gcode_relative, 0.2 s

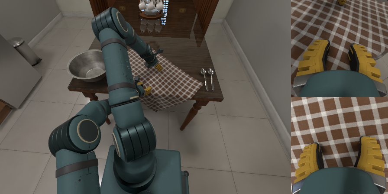R -1 -772 775, -37 -36 -86, -70 72 0, 66. L 62 -565 779, -44 -78 -44, -87 49 0, 38. Head -85 56. Camera 16 -71 1404, 5 -56 -83, -100 -9 0

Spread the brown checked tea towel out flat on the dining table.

T1 G91 G1 X0.0 Y0.0 Z0.0 A0.0 B0.0 C0.0 S64.6
T2 G91 G1 X4.4 Y6.3 Z10.0 A0.4 B0.0 C0.0 S45.2
